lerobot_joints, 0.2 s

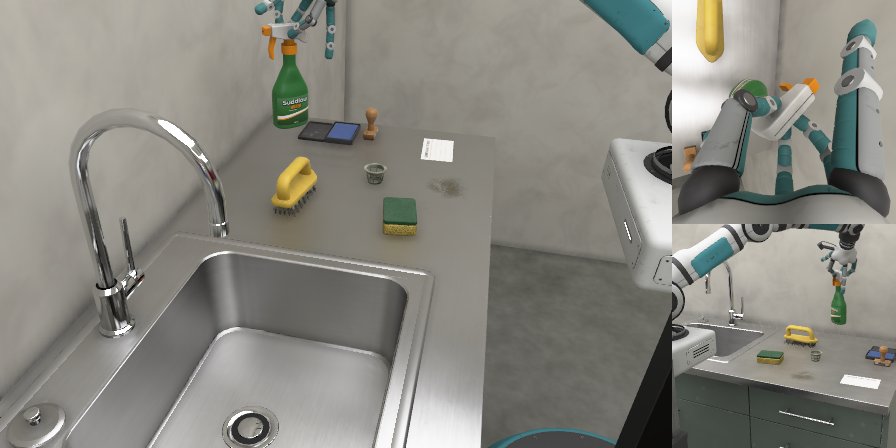R joints 32 51 44 34 71 4, 789 -293 317, 49 32 -81, 69 -71 14, 21, tips 0 -19 146, 97 -31 142, 9 16 146, -10 15 145, -98 -32 141. Torso joints 777. Camera 396 866 607, 20 -82 -53, -97 -25 1
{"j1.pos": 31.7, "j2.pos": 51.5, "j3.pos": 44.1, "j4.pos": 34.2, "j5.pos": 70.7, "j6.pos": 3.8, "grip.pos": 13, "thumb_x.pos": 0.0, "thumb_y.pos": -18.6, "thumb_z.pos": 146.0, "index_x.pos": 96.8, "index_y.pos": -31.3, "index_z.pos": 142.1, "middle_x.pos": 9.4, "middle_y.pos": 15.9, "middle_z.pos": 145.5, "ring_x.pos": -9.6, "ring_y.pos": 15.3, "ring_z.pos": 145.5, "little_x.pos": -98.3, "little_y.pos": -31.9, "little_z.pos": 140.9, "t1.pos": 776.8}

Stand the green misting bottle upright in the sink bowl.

{"j1.pos": 29.5, "j2.pos": 42.8, "j3.pos": 56.4, "j4.pos": 34.8, "j5.pos": 67.4, "j6.pos": 2.2, "grip.pos": 4, "thumb_x.pos": 0.0, "thumb_y.pos": 4.1, "thumb_z.pos": 131.5, "index_x.pos": 99.4, "index_y.pos": -33.0, "index_z.pos": 140.4, "middle_x.pos": 1.6, "middle_y.pos": -1.9, "middle_z.pos": 134.5, "ring_x.pos": -1.8, "ring_y.pos": -1.6, "ring_z.pos": 135.4, "little_x.pos": -95.8, "little_y.pos": -31.1, "little_z.pos": 142.2, "t1.pos": 776.9}
